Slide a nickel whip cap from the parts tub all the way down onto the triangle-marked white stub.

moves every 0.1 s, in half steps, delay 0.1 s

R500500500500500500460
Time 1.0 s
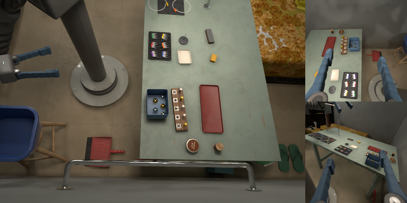C570 R424665345589525539546470416124e334710366 L510643409509565424402521507124e542646518

R514506497500502504460
R539516493501506508460
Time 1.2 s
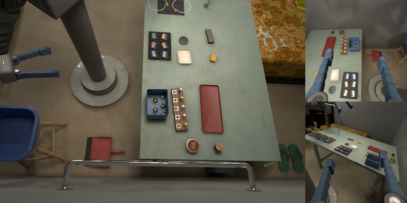C570 R424665345589525539546470416124e334710366 L510643409509565424402521507124e542646518

R569530486503512516500
R598544480502518522460
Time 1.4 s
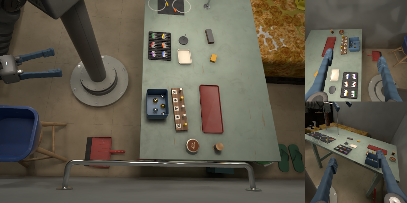C570 R429667344588528538545473415086e335710364 L510643409509565424402521507124e542646518

R614552478502522526460e533492445
R623556477504524528462e540488433
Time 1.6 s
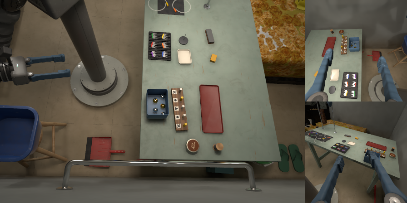C570 R438671342588534533542477412054e337709360 L510643409509565424402521507124e542646518

R624558477504524528500e549484426
R623560477503524530500e555478420
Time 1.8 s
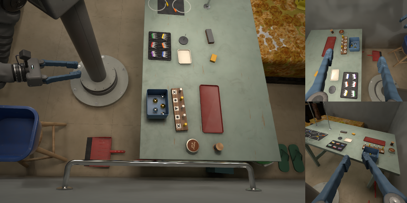C570 R448676340587541528538481410033e341708354 L510643409509565424402521507124e542646518

R623560477501524530500e563476417
R623562475501526530500e574474416
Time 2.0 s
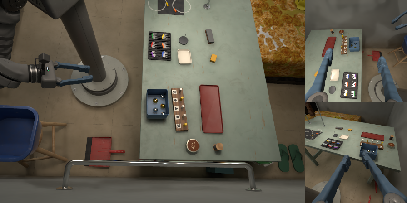C570 R458681339584548523534485407033e346706347 L510643409509565424402521507124e542646518

R623564475502526528500e587474419
R621566474502526528500e599476426
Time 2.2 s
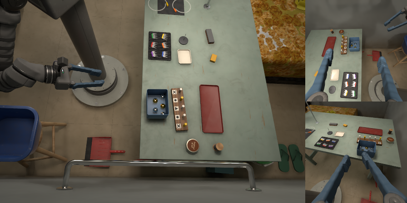C570 R466685337582554519530488405033e349704343 L510643409509565424402521507124e542646518

R621566476504524528500e610480437
R619568476504524528500e621482448
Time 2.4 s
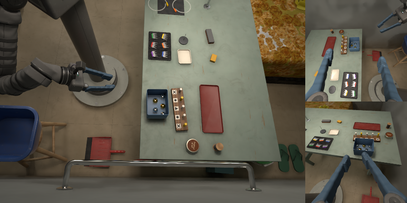C570 R478692335578562514523492403033e362702334 L510643409509565424402521507124e542646518

R619570476504524528500e626482457
R616572478501524530500e620468454
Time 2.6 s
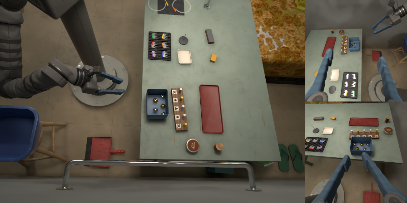C570 R486696333574566511519494402033e367701332 L510643409509565424402521507124e542646518

R616574480501522530500e615452452
R614576478502522528500e612440454
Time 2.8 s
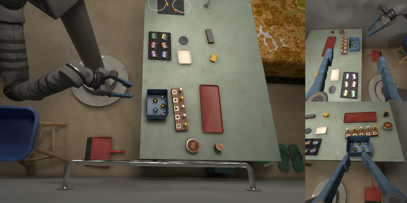C570 R498703331567574506512497401033e382697326 L510643409509565424402521507124e542646518

R610580478502524528500e614436462
R608582477502524528500e617438472
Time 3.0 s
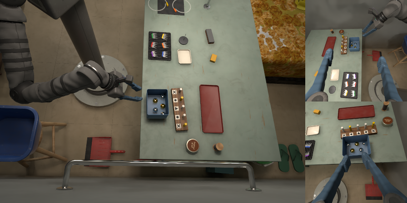C570 R505708330563578503508498400033e386694324 L510643409509565424402521507124e542646518

R602582479502522526500e616440484
R592580480502520524500e611446494
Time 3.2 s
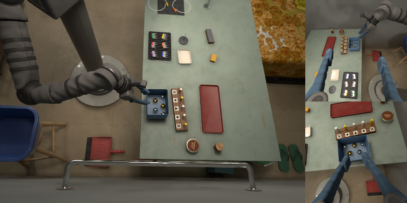C570 R516717328555584499500499400033e401687321 L510643409509565424402521507124e542646518

R576568485502516520500e592454500
R555552489501512514500e572462502
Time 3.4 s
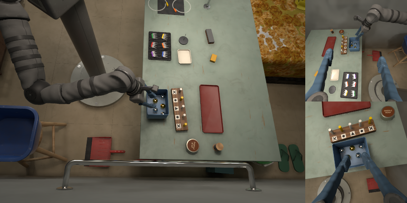C570 R521722327550587498496500400033e405685321 L510643409509565424402521507124e542646518

R537532493501508508500e546474502
Re522486500
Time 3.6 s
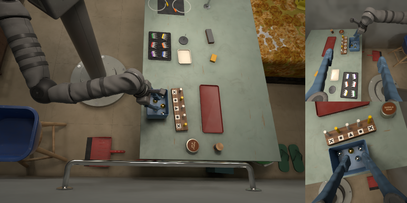C570 R526726326546589496492500400033e414680321 L510643409509565424402521507124e542646518

hold
hold
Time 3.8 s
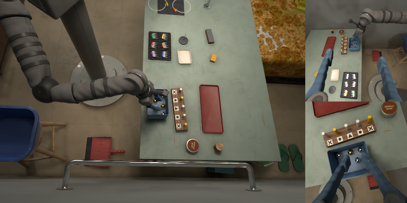C570 R527727325545589496492500400033e415679321 L510643409509565424402521507124e542646518

R500502500
hold
hold
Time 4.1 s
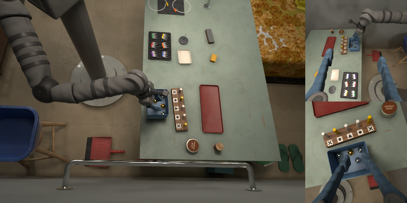C570 R527727325545589496492500400033e415679321 L510643409509565424402521507124e542646518

R500504500
R500522498500502500500e498500500
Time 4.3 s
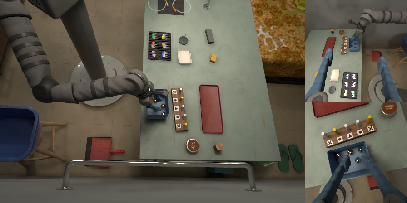C570 R527727325545589496492500400033e415679321 L510643409509565424402521507124e542646518

R498546498500504500500e496504500
R498570498
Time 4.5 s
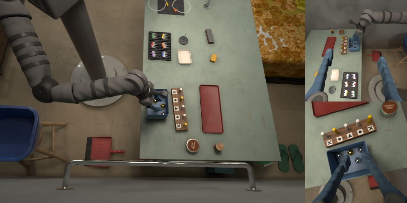C570 R527730325545589496491500400033e415680321 L510643410509565424402521507124e542646518

R498582500
R500586502
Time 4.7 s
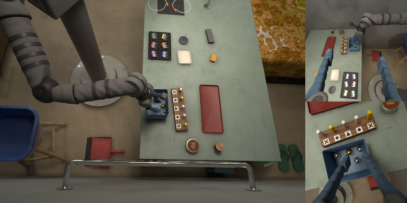C570 R527737325545589496490500401033e414682322 L510643409509565424402521507124e542646518

R500582502
R500566502
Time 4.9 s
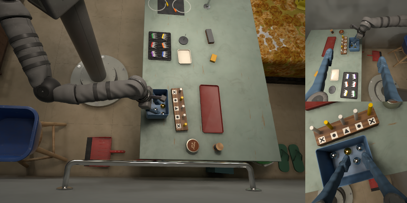C570 R527744325545589496490500401033e414685324 L510643409509565424402521507124e542646518

R500550500
R500538500
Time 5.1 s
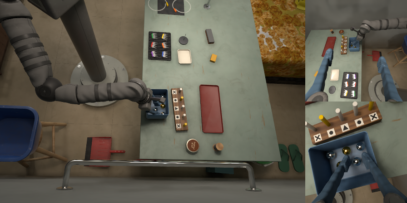C570 R527748325545589496490500401033e414687325 L510643409509565424402521507124e542646518

R500528500
R500518500
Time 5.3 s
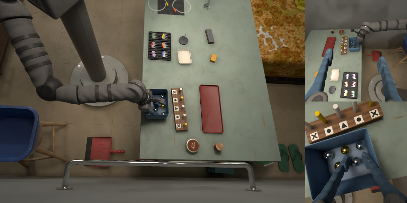C570 R527751325545589496490500401033e414687326 L510643409509565424402521507124e542646518

hold
R500504500
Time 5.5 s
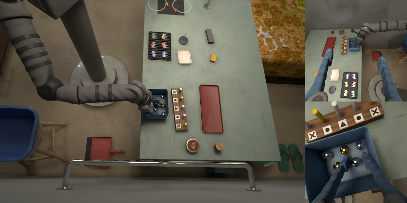C570 R527752325545589496490500401033e414688326 L510643409509565424402521507124e542646518

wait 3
R500504500500500500490
R500504500500500500490
R500504500500500500490
hold
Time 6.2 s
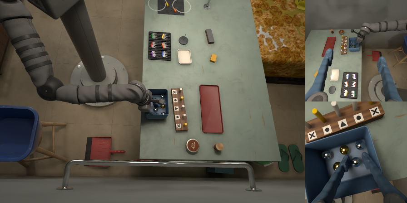C570 R527752325546589495490500401033e414688326 L510643410509565424402521507124e542646518

hold
R500502502500500500489
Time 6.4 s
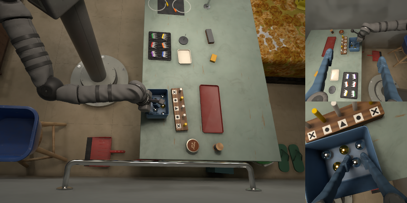C570 R527752325546589495490500401023e414688326 L510643409509565424402521507124e542646518

hold
hold
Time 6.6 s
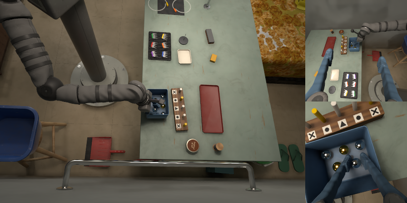C570 R527752325546589495490500401022e414688326 L510643409509565424402521507124e542646518

R500502500
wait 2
R500480500
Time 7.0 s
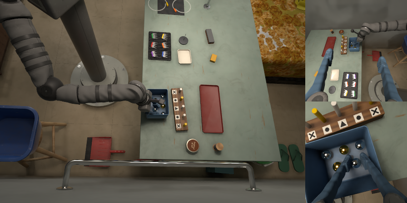C570 R527752325546589495490500401022e414688326 L510643410509565424402521507124e542646518

R500456500
R502418500
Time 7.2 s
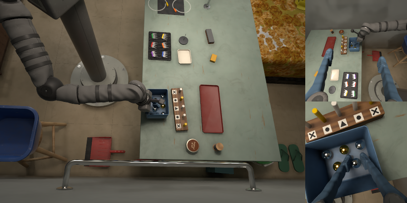C570 R527751325546589495490500401022e414688326 L510643409509565424402521507124e542646518

R502394500
R506376499500500502500
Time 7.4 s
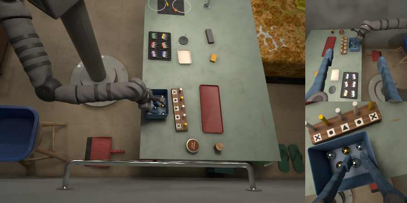C570 R527744325546589495490500401022e414686325 L510643409509565424402521507124e542646518

R516374501498498502500
R550402506492496503500
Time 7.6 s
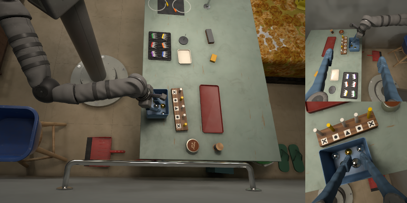C570 R528734325546589495490500401022e414681322 L510643409509565424402521507124e542646518

R583438511486494505500e595434516
R613480518481492506500e621434539
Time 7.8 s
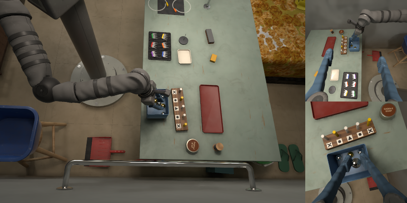C570 R531726326545589494491498400022e417676320 L510643409509565424402521507124e542646518

R623508517478492504500e627446557
R613534514480492504500e614464568
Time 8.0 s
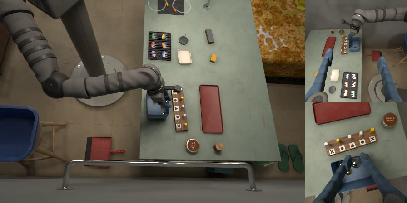C570 R541725327543590490493492401022e427671323 L510643409509565424402521507124e542646518

R595550510484494503500e596486571
R568554508e567500560
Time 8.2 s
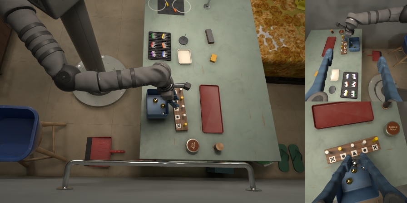C570 R550727328542590486496487401022e437667329 L510643409509565424402521507124e542646518

R542548506494498499500
R520532502
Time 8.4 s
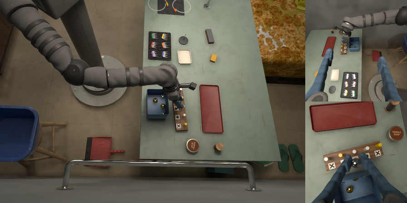C570 R556732329542590484497484401022e445666334 L510643409509565424402521507124e542646518

hold
hold
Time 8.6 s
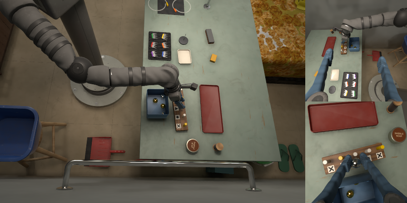C570 R557735329542589484497483401022e447667337 L510643409509565424402521507124e542646518

hold
hold
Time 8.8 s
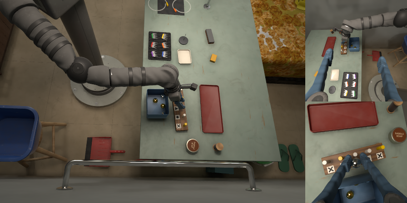C570 R557735329542589484497483401022e447667337 L510643409509565424402521507124e542646518

R514502497
R529504494
R537506493
